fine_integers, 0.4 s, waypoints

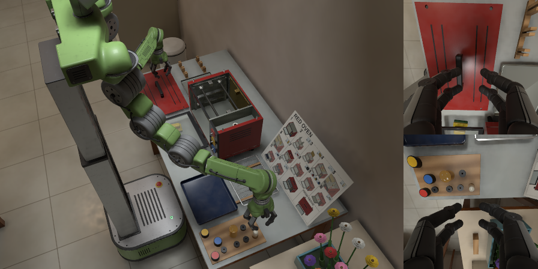R 411 -634 176, -1 -10 -99, 100 0 -1, 31, tips 18 -24 146, 18 23 147, -18 23 146, -18 -23 147. L 346 422 120, 0 0 -100, 100 0 0, 34, tips 19 25 147, 18 -25 147, -18 -25 146, -18 25 147. Base. Camera 30 -1133 1442, 21 60 -77, 93 -37 -5
41100,-63370,17640,21743,21667,-1194,3109,1846,-2365,14626,1842,2344,14683,-1842,2288,14640,-1842,-2345,14682,34625,42246,12006,-22217,-22202,75,3379,1865,2485,14684,1842,-2495,14673,-1842,-2456,14629,-1842,2469,14668,0,0,0

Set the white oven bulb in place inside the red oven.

41252,-63275,9943,21140,21234,-1979,3165,1846,-2386,14631,1842,2399,14637,-1842,2320,14648,-1842,-2399,14636,34368,42235,12103,-22224,-22215,64,3385,1865,2486,14681,1842,-2468,14667,-1842,-2376,14626,-1842,2474,14663,34,-4,0
